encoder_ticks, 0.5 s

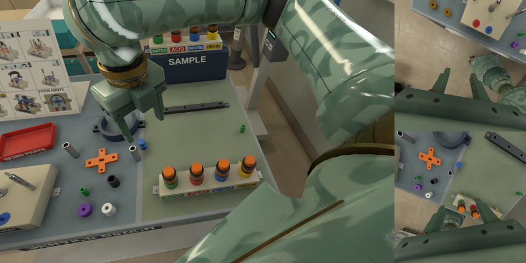R joints 104 36 -87 119 135 -115 113, 396 -120 1054, 1 0 -100, 15 -99 0, 70. L joints 101 75 -78 117 145 -129 -111, 399 366 1082, 0 0 -100, -35 -94 0, 47. Torso joints 329. Base. Head -39 52. Camera 128 -47 1358, 48 -38 -79, -63 -78 0
3227,2460,1062,3405,3589,744,3329,70,3198,2899,1155,3375,3695,575,789,47,329,0,0,2048,1608,2640

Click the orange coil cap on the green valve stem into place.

done
